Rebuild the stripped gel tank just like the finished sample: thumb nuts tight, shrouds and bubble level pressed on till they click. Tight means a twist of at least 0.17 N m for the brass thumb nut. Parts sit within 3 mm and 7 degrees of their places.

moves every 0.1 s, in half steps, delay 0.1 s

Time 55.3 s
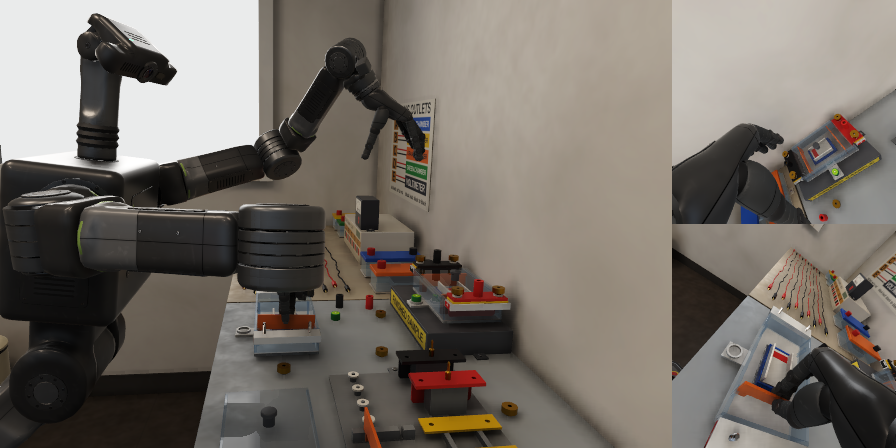C512 R479601485496600501501499600000t515538625i523551626m507554625r490543556l478542551e486539383 L532521517500600500401500488096t515512623i521394624m504394625r487393622l472396602e466525555

R498522501
hold
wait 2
Rt502507498i500499500m499498499
Rt500499500i500501500m500499500
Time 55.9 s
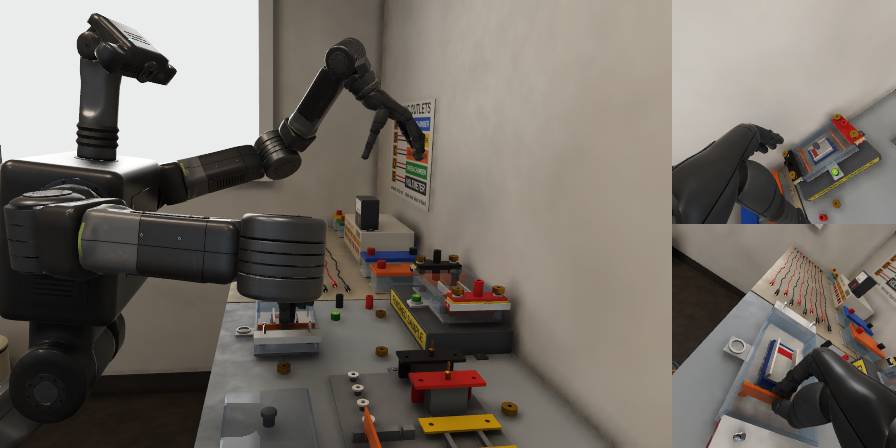C512 R479605485497600501501499600000t516538625i523551626m507554625r490543556l478542551e486542383 L532521517500600500401500488096t515512623i521394624m504394625r487393622l472396602e466525555

Rm500501500
Rt500498500i500502500m500502500
Rt500499500i500503501m500503500
R499498498t501498500i500505501m500504500
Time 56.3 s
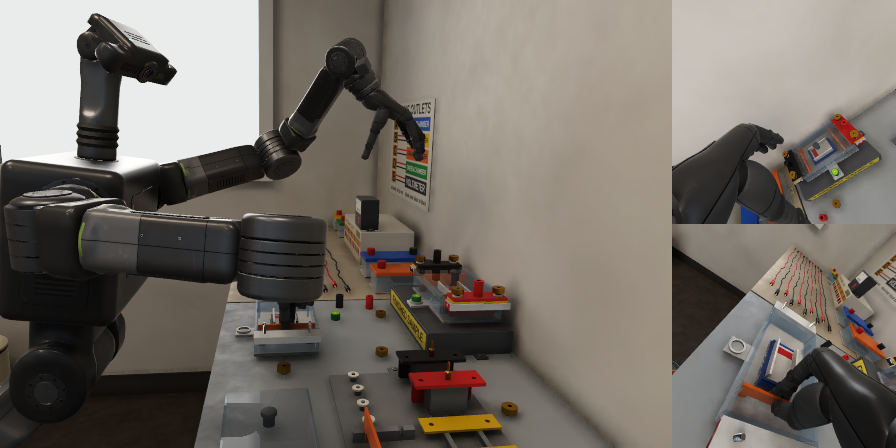C512 R479605485497600501501499600002t515535625i523551626m507555625r490543556l478542551e486543383 L532521517500600500401500488096t515512623i521394624m504394625r487393622l472396602e466525555

Rt501494499i500515500m500507500r500499504l501498502
Rt500495499i500512499m500505500r500499503l500499502
Rt500498500i501508499r500498507l500499504
Rt499501500i501502499r500499504l500499503
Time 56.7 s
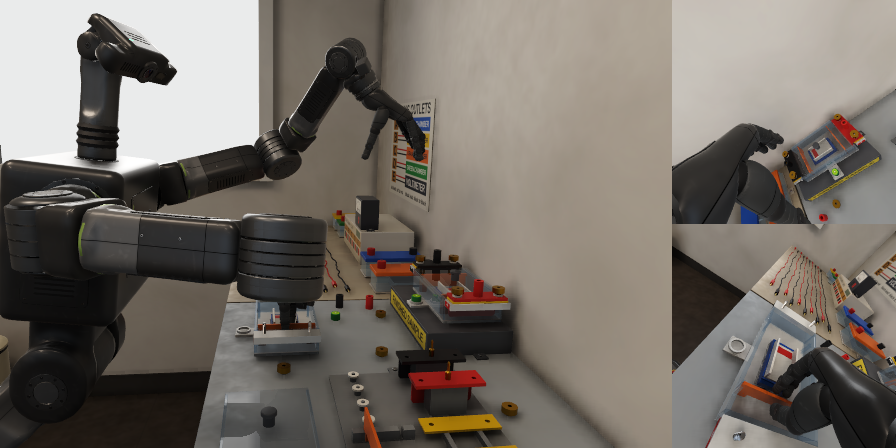C512 R479605485497600501501499600015t516531624i523560626m506561625r490542558l478541552e486543383 L532521517500600500401500488096t515512623i521394624m504394625r487393622l472396602e466525555

R498488501l501497504
R498470501i500499500r500500502l501498503
R498462499r500500502l501499504
R498474499r500500502
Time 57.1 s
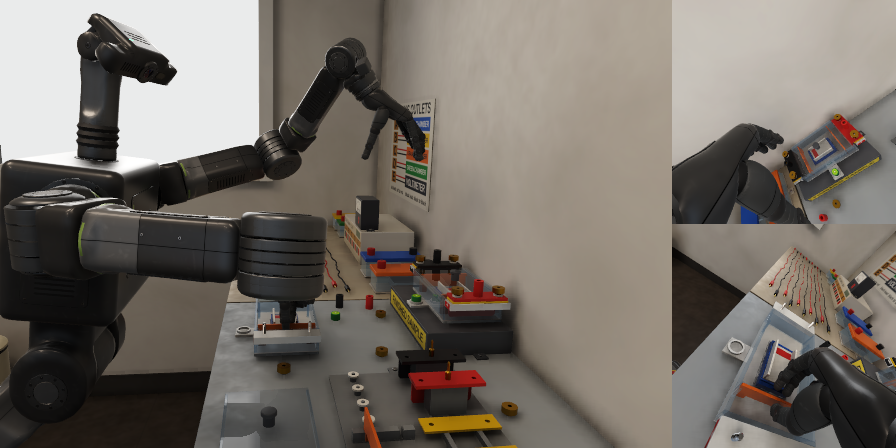C512 R479603485497600501501499600015t515532624i524562625m506562625r490541562l478539557e486541383 L532521517500600500401500488096t515512623i521394624m504394625r487393622l472396602e466525555

Rr500500502
Rr500500502
hold
R499494498t500498500i500502500m500503501
R504472493499508498500t500492500i500508500m500508501e496478493
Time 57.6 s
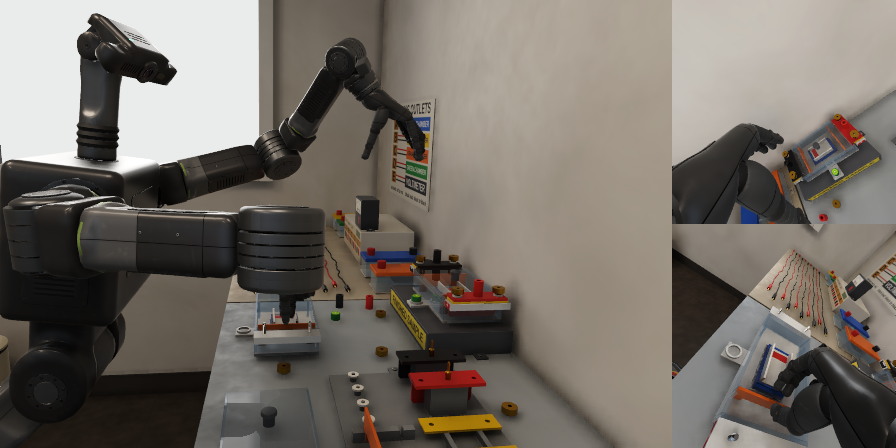C512 R479600485497600501501499600015t515532624i524562626m506562625r490541566l479539559e486540383 L532521517500600500401500488096t515512623i521394624m504394625r487393622l472396602e466525555

R512450482499516498500t500487500i500513500m500514500e490464480
R521450469499528498500t500488500e485462467
R528466459500536500500
R533482456500542500500
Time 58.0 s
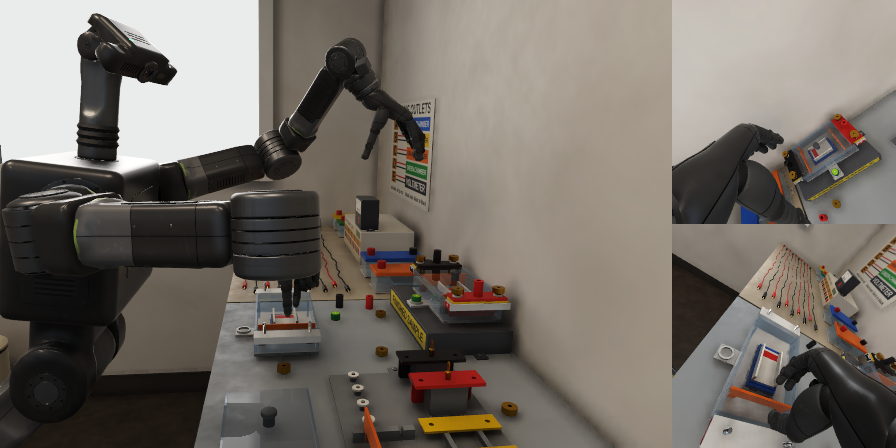C512 R481593482498600501511499599038t515521625i524573626m507574625r490541566l479539559e484535379 L532521517500600500401500488096t515512623i521394624m504394625r487393622l472396602e466525555

R535492455500544500500
R535498455500544500500
R533498456500544500500
R535498455500544500500
